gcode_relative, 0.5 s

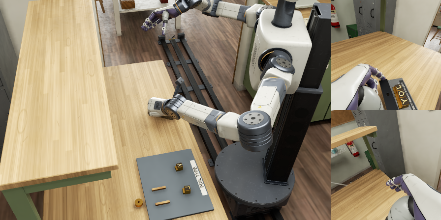R 585 -78 265, 33 70 -64, 88 -47 -6, 96, tips 15 -12 123, 21 106 124, 4 106 125, -13 107 122, -28 104 102. L 502 222 69, -9 -64 -77, -99 14 0, 54, tips 15 0 125, 15 -94 126, 6 -46 63, -10 -43 56, -22 -41 51. Base. Camera 326 1281 1004, 11 -74 -66, -99 -15 0

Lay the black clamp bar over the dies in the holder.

T2 G91 G1 X4.2 Y-20.7 Z-18.1 A0.2 B-0.4 C-2.9 S39.4
